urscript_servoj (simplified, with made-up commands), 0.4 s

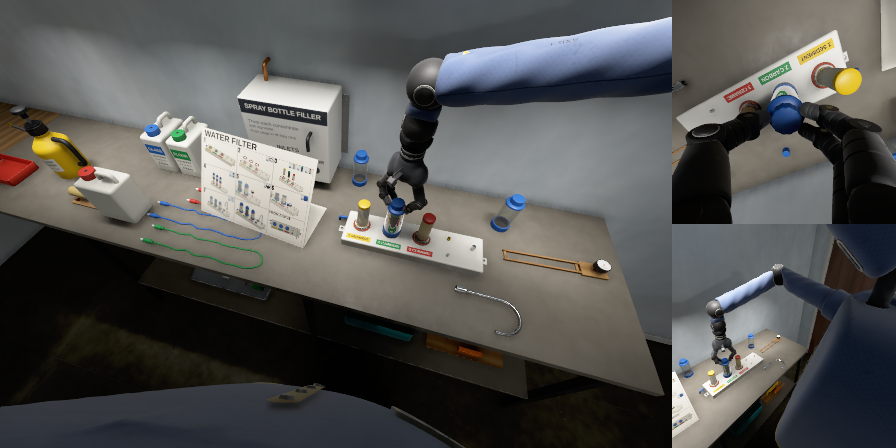R joints 99 19 -113 102 -68 4 112, 725 -2 182, 1 0 -100, 50 87 0, 36, tips 0 -29 175, 15 29 176, -15 30 177. Torso joints 798. Base. Camera 130 17 825, 58 17 -80, 28 -96 0
servoj([1.7331, 0.3298, -1.9768, 1.7827, -1.1941, 0.0670, 1.9583])
rq_move(194)
set_thumb([0.000, -0.029, 0.175])
set_index([0.015, 0.029, 0.176])
set_middle([-0.015, 0.030, 0.177])
set_torso([0.798])
set_base([0.000, 0.000, 0.0000])

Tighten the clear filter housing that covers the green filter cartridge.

servoj([1.7957, 0.2984, -2.0690, 1.7865, -1.1098, 0.1083, 1.2011])
rq_move(199)
set_thumb([0.000, -0.028, 0.176])
set_index([0.015, 0.027, 0.178])
set_middle([-0.015, 0.026, 0.178])
set_base([0.000, 0.000, 0.0002])
